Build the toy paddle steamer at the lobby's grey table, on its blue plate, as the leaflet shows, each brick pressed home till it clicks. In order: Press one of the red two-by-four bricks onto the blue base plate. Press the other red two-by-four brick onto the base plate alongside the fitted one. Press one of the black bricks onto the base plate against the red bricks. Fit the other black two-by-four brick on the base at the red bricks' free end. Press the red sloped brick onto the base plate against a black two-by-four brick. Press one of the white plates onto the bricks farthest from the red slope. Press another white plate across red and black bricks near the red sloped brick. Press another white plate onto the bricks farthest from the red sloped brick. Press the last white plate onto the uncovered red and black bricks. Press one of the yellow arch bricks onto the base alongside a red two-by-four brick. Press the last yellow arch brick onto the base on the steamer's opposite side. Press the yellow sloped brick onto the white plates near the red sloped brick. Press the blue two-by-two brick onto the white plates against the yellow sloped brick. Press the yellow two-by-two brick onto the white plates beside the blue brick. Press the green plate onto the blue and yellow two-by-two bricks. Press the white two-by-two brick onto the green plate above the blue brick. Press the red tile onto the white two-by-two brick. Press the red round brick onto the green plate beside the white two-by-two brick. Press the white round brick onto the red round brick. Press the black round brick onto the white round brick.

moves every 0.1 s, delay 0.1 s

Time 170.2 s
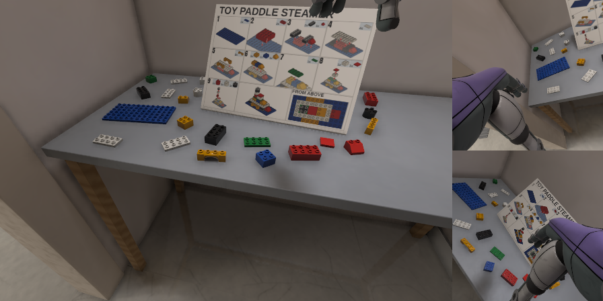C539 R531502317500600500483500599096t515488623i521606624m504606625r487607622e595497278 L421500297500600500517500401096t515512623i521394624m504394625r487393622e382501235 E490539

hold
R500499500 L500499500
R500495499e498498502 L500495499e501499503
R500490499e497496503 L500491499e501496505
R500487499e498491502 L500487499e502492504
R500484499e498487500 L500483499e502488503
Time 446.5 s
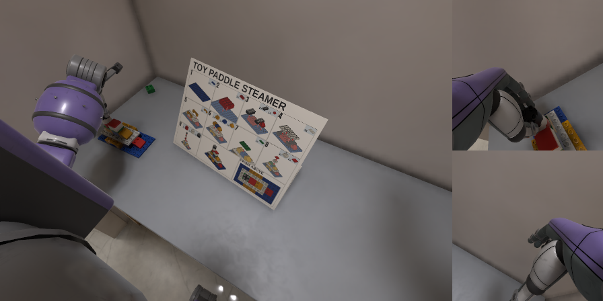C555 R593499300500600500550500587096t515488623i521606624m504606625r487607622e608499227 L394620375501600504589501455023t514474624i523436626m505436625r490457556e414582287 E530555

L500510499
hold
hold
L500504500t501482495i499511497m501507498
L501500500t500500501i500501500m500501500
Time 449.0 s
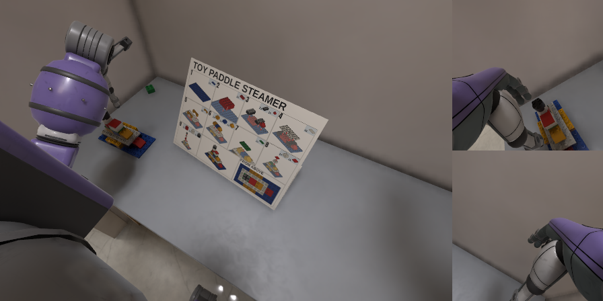C555 R593499300500600500550500587096t515488623i521606624m504606625r487607622e608499227 L410599367501600503589501455062t515492624i523415626m506415625r490459565e415582287 E530555

hold
hold
hold
hold
hold
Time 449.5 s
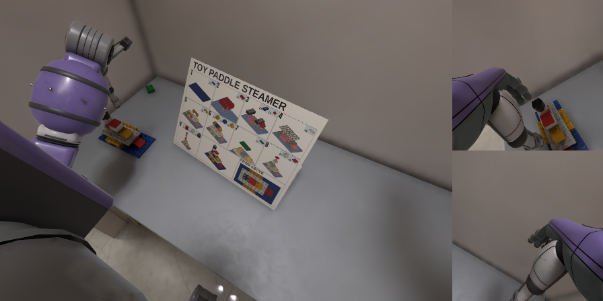C555 R593499300500600500550500587096t515488623i521606624m504606625r487607622e608499227 L410599367501600503589501455062t515492624i523415626m506415625r490459565e415582287 E530555

done
